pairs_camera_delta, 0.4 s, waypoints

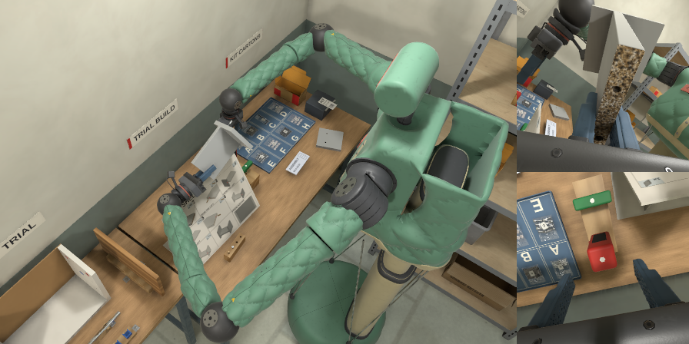R -118 -159 1956, -5 59 80, -60 63 -50, 72. L -178 -17 1727, 71 -66 25, 56 31 -76, 16. Base. Camera 2596, 4 -59 -81

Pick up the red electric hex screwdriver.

R: position x=+0 y=+7 z=+10 rotation rx=-0.4 ry=+0.0 rz=+0.2 | L: position x=+0 y=-1 z=-1 rotation rx=+0.0 ry=+0.3 rz=-0.4 grip=-16 | base forward=+0 left=+0 turn_left=-0.1
